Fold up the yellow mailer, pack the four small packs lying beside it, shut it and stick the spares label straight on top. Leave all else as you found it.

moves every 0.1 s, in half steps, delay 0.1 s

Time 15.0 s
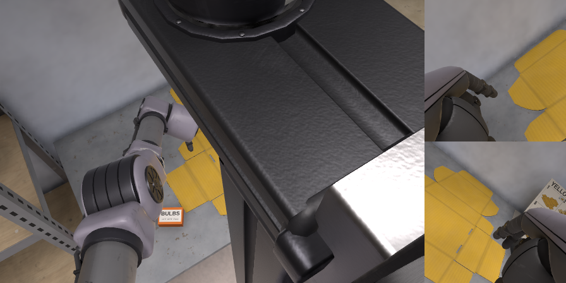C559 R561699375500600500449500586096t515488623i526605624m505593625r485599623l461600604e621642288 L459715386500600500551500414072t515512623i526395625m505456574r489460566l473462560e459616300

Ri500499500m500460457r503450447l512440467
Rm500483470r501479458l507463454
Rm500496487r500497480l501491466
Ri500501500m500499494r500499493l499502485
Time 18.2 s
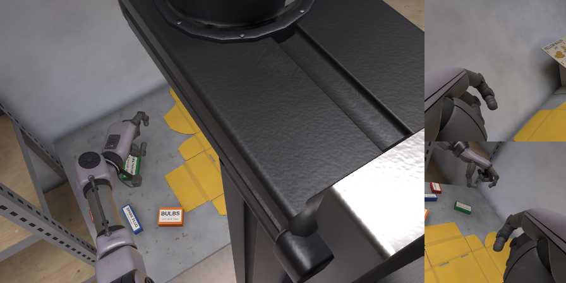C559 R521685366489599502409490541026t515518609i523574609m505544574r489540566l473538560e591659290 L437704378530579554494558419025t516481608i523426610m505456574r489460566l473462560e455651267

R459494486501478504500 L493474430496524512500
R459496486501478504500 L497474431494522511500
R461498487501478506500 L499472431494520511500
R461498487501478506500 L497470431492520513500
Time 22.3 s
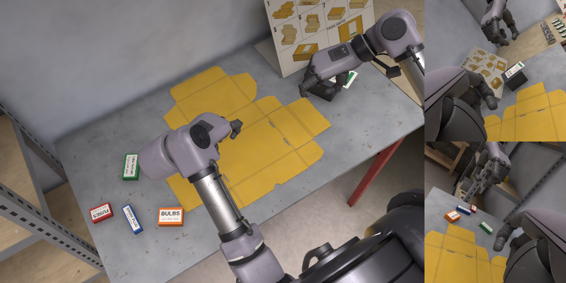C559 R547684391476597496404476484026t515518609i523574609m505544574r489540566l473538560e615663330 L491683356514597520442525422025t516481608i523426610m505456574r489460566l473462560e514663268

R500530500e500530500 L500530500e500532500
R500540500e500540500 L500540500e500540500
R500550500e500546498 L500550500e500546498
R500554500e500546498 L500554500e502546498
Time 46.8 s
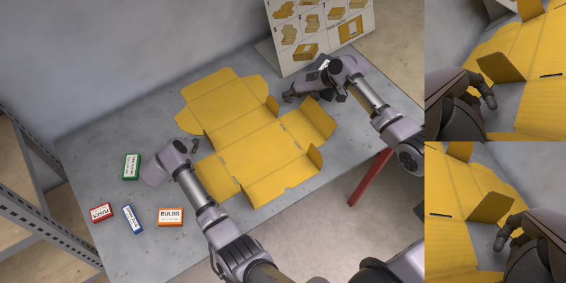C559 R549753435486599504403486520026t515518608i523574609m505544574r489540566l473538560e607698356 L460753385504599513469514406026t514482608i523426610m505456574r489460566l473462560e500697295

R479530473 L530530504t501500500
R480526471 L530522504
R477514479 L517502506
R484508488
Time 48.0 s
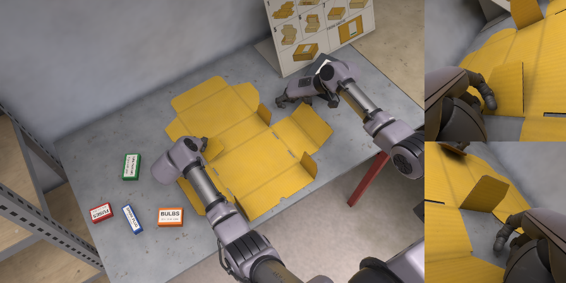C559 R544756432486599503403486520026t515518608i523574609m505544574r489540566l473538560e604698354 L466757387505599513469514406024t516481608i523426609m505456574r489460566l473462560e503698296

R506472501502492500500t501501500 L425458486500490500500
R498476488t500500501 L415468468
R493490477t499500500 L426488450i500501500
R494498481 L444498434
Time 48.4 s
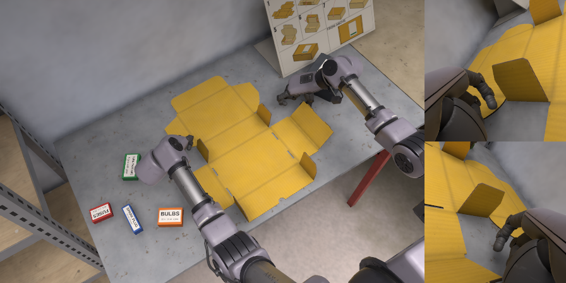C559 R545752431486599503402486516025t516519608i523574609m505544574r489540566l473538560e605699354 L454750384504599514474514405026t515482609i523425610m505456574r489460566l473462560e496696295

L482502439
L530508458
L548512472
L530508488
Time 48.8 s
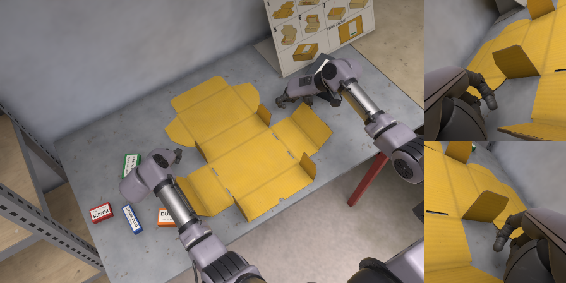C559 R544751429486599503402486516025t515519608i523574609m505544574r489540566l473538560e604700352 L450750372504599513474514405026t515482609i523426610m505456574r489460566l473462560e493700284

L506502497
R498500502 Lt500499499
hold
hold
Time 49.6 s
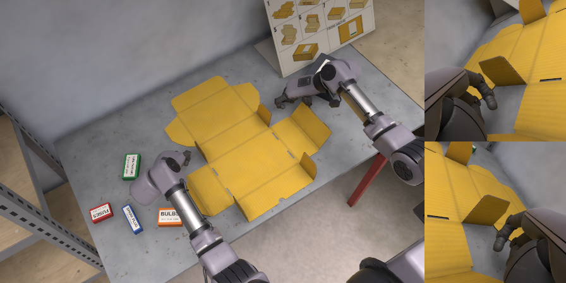C559 R542750427486599503402486516025t515519608i523574609m505544574r489540566l473538560e603700351 L456750372504599514474514405025t515481608i523426610m505456574r489460566l473462560e497702282

R480516485 L520516513500500500500
R493526495500502500500 L507528505t501500501
R502532500 L500532500
R502528500 L500528498
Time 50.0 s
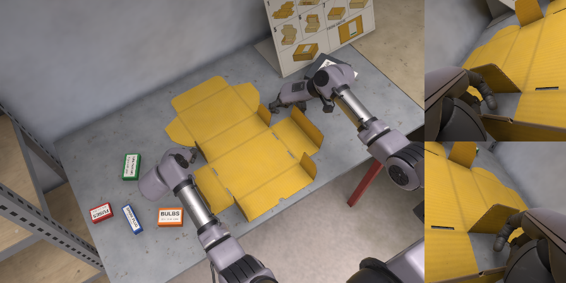C559 R538754424486599503402486517026t515518608i523574609m505544574r489540566l473538560e600700349 L459754375504599513473514405027t515483609i523426610m505456574r489460566l473462560e500703285

R494516497500500500500 L508518503t501498500
R489506492 L513508508t501498500
R489502494 L513502508t501498500
R493502495
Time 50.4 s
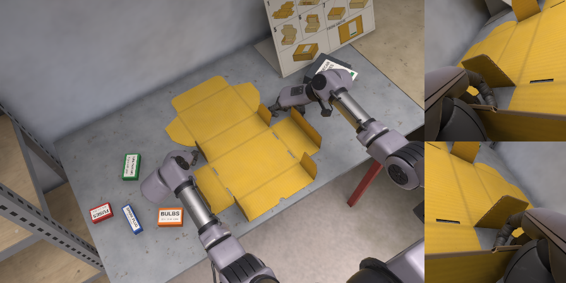C559 R537756424486599503402486517027t514517608i523574609m505544574r489540566l473538560e600700349 L460756375503599513473514405028t514484609i523426610m505456574r489460566l473462560e501703285

Rt503502500 Lt504495500
Rt503503500
R495500495t504503500 Lt505494499
R495494495t504504500 L507494505
R495486495 L507486505t506493499
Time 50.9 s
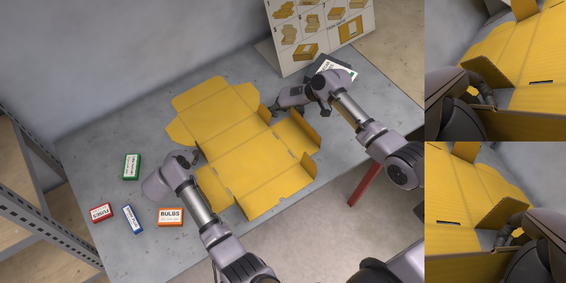C559 R537756424487599503402486516028t514516609i523574609m505544574r489540566l473538560e599700349 L460756375503599513473513405028t513484609i523426610m505456574r489460566l473462560e501703286

R492476497t505506499 L507476507t506492499
R491472495 L507472507
R487466494t506507498 L511466508t506491499
R483464490t506508498 L515464508
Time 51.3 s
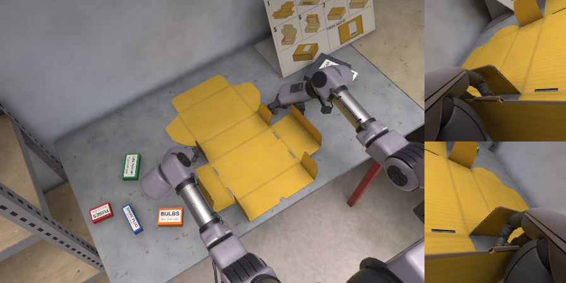C559 R536751424487599503402486516029t514515609i523574609m505544574r489540566l473538560e599700348 L461751376503599513473514405028t515484609i523426610m505456574r489460566l473462560e502703285

R478458485 L522460513t505490498
R476460483t505509498 L522460515t505490498
R495484495 L504484503
R520512513t502505499i500495499r500500499l500500499 L478510485
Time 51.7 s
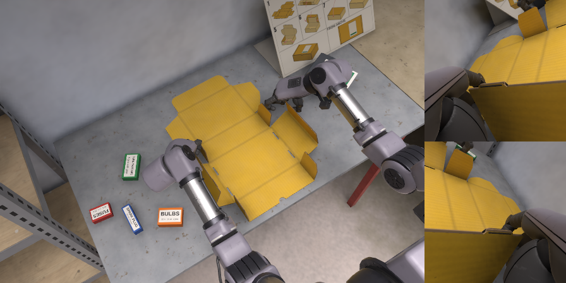C559 R534744422486599503402486516024t517520607i523574609m505544574r489540566l473538560e597700346 L463744378504599513473514405022t518478607i523426610m505456574r489460566l473462560e503703287

R547518529t499499501i500501500 L454516470
R556500536t497497501i500501500 L444500466t500499500
R539462525i500503501 L461464477t497503501
R517430510r500500501l500500501 L483430490t496506502
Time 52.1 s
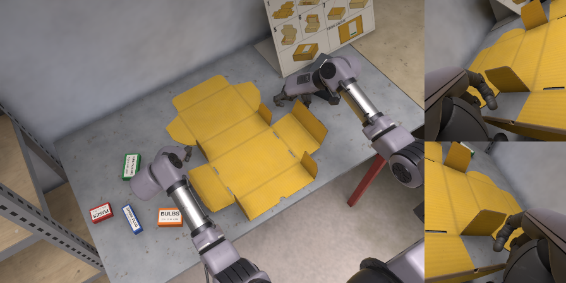C559 R542745427486599502402486517024t516519608i523574609m505544574r489540566l473538559e603700350 L455745372504599513473514405018t519475607i523426610m505456574r489460566l473462560e497702283

R502412502 L498412500t497506501
R500416502 L500416500
R500444500 L500444500t499502500
R500480498
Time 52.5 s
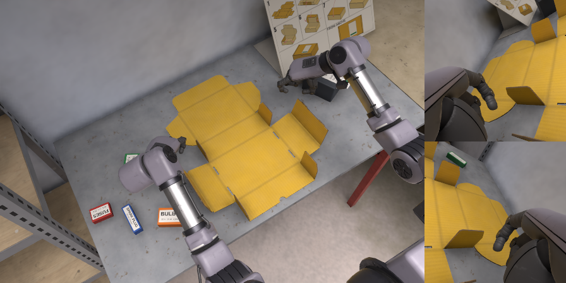C559 R543727428486599503402486517025t515519608i523574610m505544574r489540566l473538560e603699352 L454727372503599514473514405025t516481608i523426610m505456574r489460566l473462560e493701282

R500500498
L500502500
hold
hold
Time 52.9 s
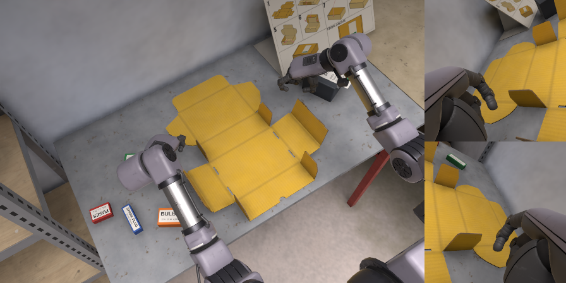C559 R543727428486599502402486517025t515519608i523574610m505544574r489540566l473538560e603699353 L454727371504599513473514405025t515481609i523426610m505456574r489460566l473462560e493700282

B498503503
B493509509
B488513514
L497500494 B489512512
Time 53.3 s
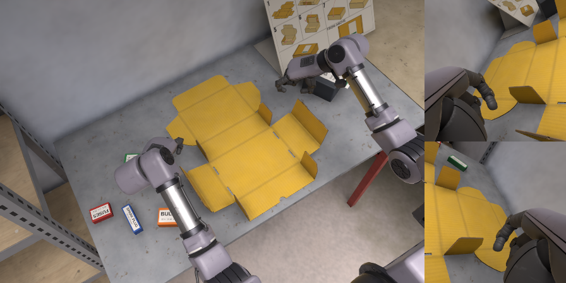C559 R539727424486599502402486515025t515519608i523574610m505544574r489540566l473538560e600699349 L451727365503599514475514404025t515481609i523426610m505456574r489460566l473462560e492700277

hold
hold
hold
hold
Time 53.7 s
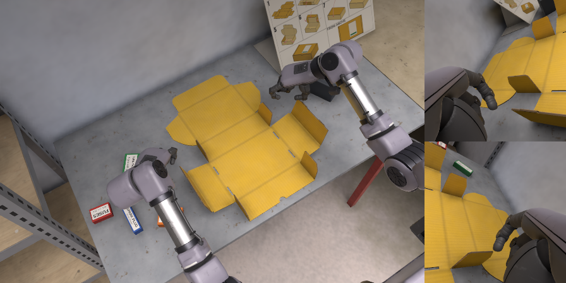C559 R537727422486599502402486514025t515519608i523574610m505544574r489540566l473538560e599699348 L449727362503599514476514404025t515481609i523426610m505456574r489460566l473462560e491700274

hold
hold
hold
hold
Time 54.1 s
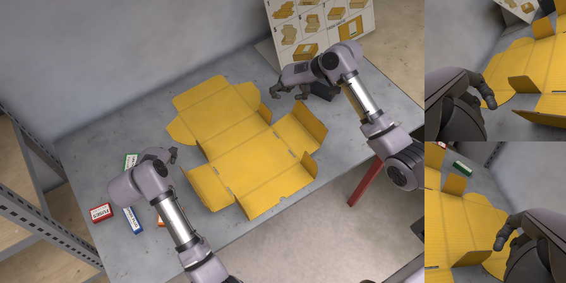C559 R537727421486599502402486514025t515519608i523574610m505544574r489540566l473538560e599699348 L449727362503599514476514404025t515481609i523426610m505456574r489460566l473462560e491700274

hold
Lt504498501i500497501m500500501
Lt526484503i501482507m500501515r500501506l500500501
Lt545462496i504455503m500471545r500493531l500501513
Lt545444481i505445491m500418543r497453552l496477540
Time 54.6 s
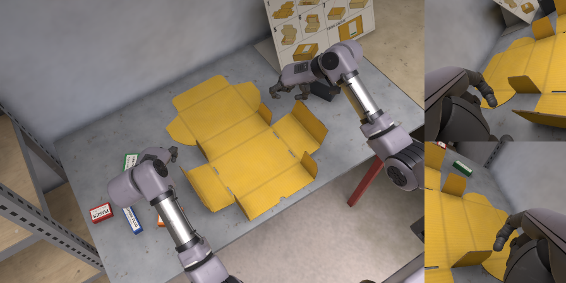C559 R537727421486599502402486514025t515519608i523574610m505544574r489540566l473538560e599699348 L449727362503599514476514404022t543466612i525404617m505455596r489461577l473463563e491700274

Lt520436467i505454481m500399512r492402527l487434536
Lt496450469i502481489m500425485r492410502l483418509
Lt486472482i501492493r495449482l487441485
Lt488489493i501496495m500490491r499487490l495477484
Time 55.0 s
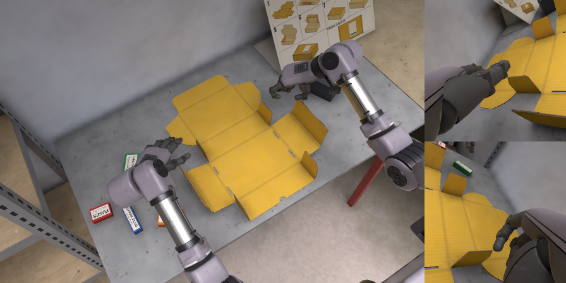C559 R537727421486599502402486514025t515519608i523574610m505544574r489540566l473538560e599699348 L449727362503599514476514404030t565403578i530361602m505355610r481367608l459390597e491700274

Lt494496498m500494494r499492492l499494493
Lt530517494i499505506m500512510r502514511l501504505
Lt531518495i499505506m500516513r502515512l501504505
Lt527518495i498514512m500516513r502515511l501504505
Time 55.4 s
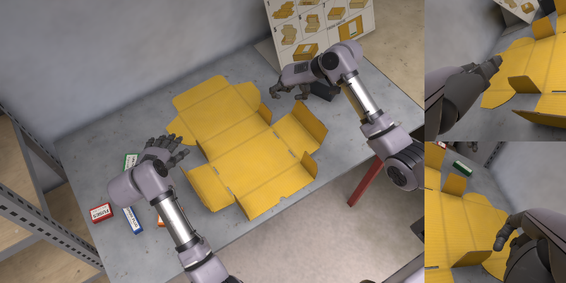C559 R537727421486599502402486514025t515519608i523574610m505544574r489540566l473538560e599699348 L449727362503599514476514404031t573404573i530360601m505356611r481367608l457381589e491700274

Lt521520493i498515511m500517510r502517509l501504505
Lt518518493i498515510m500518509r502517508l501505505
Lt515516494i498516509m500518508r502518507l502507506
Lt512516494i498517507m500519506r502518505l502509507
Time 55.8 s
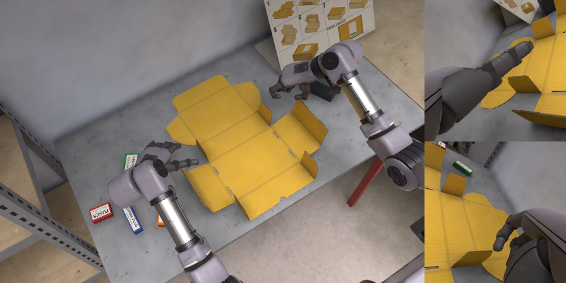C559 R537727421486599502402486514025t515519608i523574610m505544574r489540566l473538560e599699348 L449727362503599514476514404034t603430564i527381616m505381626r484391621l458389597e491700274

Lt513521491i498517506m500518504r502518504l502508506
Lt513526489i498517505m500514502r501514502l502508505
Lt511528488i499514504m500510500r501510500l502509505
Lt508528487i499513503m500508499r501506499l502509504
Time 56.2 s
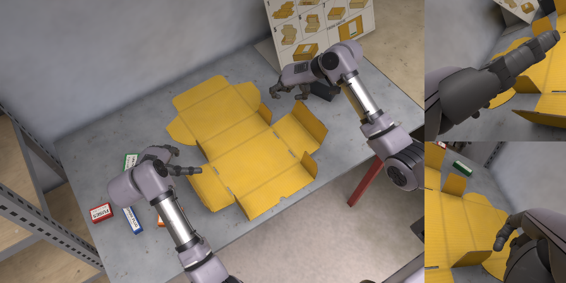C559 R537727421486599502402486514025t515519608i523574610m505544574r489540566l473538560e599699348 L449727362503599514476514404038t617453554i525400623m505400630r485409625l460398603e491700274

Lt505529486i499513502m500507499r500505498l502507503
Lt503522489m500506498r500505498l501504502
Rt500499501i500501502 Lm500506498r500505498l501504502
Rt500495508i500507510 Lm500505498l500502501
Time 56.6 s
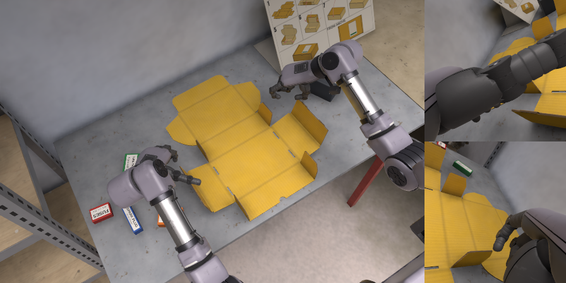C559 R537727421486599502402486514026t515519608i523575610m505544574r489540566l473538560e599699348 L449727362503599514476514404059t623487538i524415625m505410628r486418622l462407608e491700274

Rt500485515i501518515 Lt500502499i500501500m500506498
Rt500475513i502524511 Lm500504498l500499500
Rt500477506i501518504
Ri501510500
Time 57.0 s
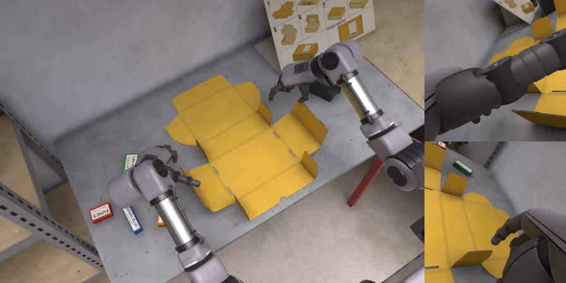C559 R537727421486599502402486514062t515495624i525600625m505544574r489540566l473538560e599699348 L449727362503599514476514404058t623489538i524416625m505416625r486419622l462408608e491700274

Ri500505499
Rt500497500
Ri500501500
Rt500498500
Rt500504501i499497501
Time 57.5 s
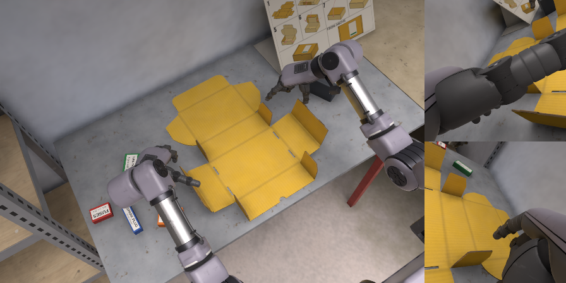C559 R537727421486599502402486514071t515488623i526605624m505544574r489540566l473538560e599699348 L449727362503599514476514404058t623489537i524416625m505416625r486419622l463408608e491700274

R509498475500490502500t500509501i499491501 L518500500500512500500
R522496440499476506500t500512501i499489501 L544502500502528500500
R534498416499466508500t500512501i499489500 L565502499502538498500
R534498412499464508500i499490500 L569504497500540498500
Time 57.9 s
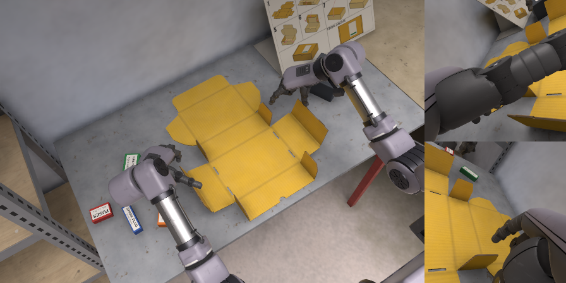C559 R539727414484599501401484503057t515497624i525594626m505544574r489540566l473538560e604703343 L455727362505599514465515408058t623489537i524416625m505416625r486419622l463408608e493701275

R532496412499464508500i499490500 L566502501500540498500
R532496415497464508500t500501498i499490500 L564500501502538498500
R532502412497464508500t500505499i499489500 L566502501502540498500
R530508409499468508500t500508500i499489500 L567504499500540498500
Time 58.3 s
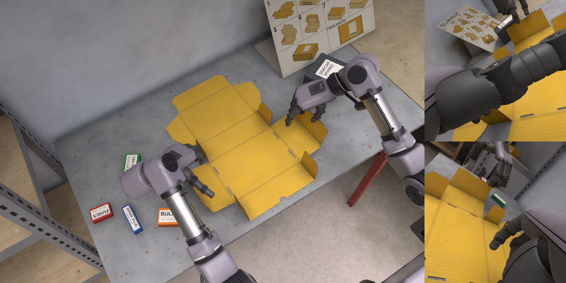C559 R546726395479598496405478479043t515504625i524581626m505544574r489540566l473538560e613708336 L469728362509599513440516421058t623489537i524416625m505416625r486419622l463408608e498702278

R529518407503474506500t500510500i499489500 L564504501498538498500
R529528405505478505500t500510500i499489500 L564508503498536500500
R523538422504484501500t500509500i499494500 L557526510489528509500
R513544451505490497500t500509500i500496500 L548546519477520517500
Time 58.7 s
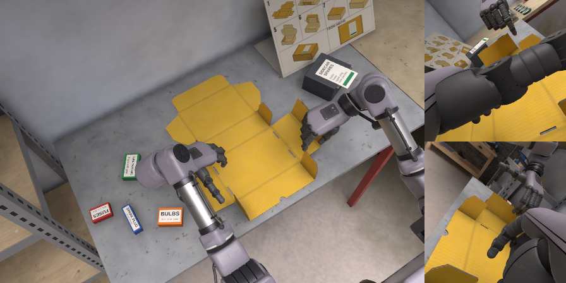C559 R552730376476597495411476462025t515516625i522567626m505544574r489540566l473538560e619712321 L482730362512599509421515440058t623489537i524416625m505416625r486419622l463408608e506701286

R504548482505496493500t500510500 L534566521477512519500
R499550494503498490500t500504499i499493498r500500499l500500499 L518584513482506516500
R499538496t500500499i500499500 L508586501488502513500
Rt500501500i500501500 L502574498
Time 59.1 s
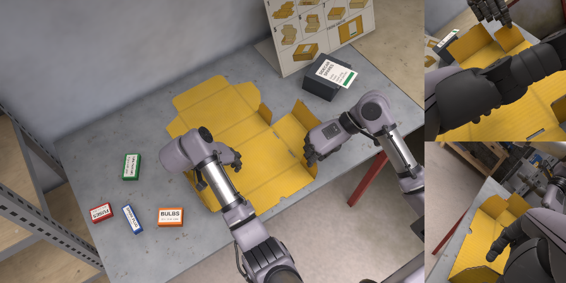C559 R553739373480598497411481459014t515525624i522564625m505544574r489540566l473538560e616712316 L488742365502600495416499445058t623489537i524416625m505416625r486419622l463408608e513699293

Rt501506499i500496499 L502556498499500504500
Rt502520495i499482493m500500497r500500498l500500498 L499540492
Rt500500501i500502500m500500501r500500501l500500501 L498528488
Rt499496502m500500501r500500501l500500501 Lm500497503
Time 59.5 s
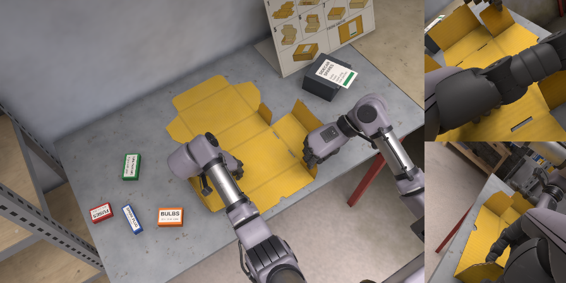C559 R553741372481598497411482458003t516532623i521556623m505544573r489540565l473538559e616712316 L489752365499600494416496446057t623489537i524416625m505417624r486419622l463408608e514699294

Ri501512504 Li500500502m500499503
Li500502502m500501503
Li500503502m500502503
Lm500502503
